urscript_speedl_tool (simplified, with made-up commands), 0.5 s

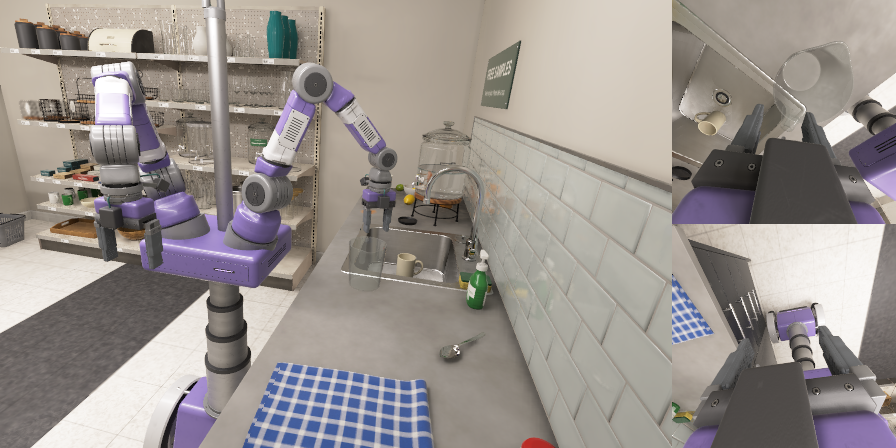R -391 332 668, 0 100 0, -97 0 22, 94. L 151 399 1100, 1 100 0, -96 1 -29, 56. Camera 584, 2 34 94, 100 -5 0

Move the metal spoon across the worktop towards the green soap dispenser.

right: speedl(in_tool([0.000, 0.000, 0.000, 0.00, 0.00, 0.00]), a=5)
right: rq_move(0)
left: speedl(in_tool([0.223, -0.064, 0.009, -0.01, -0.01, -1.15]), a=5)
left: rq_move(102)
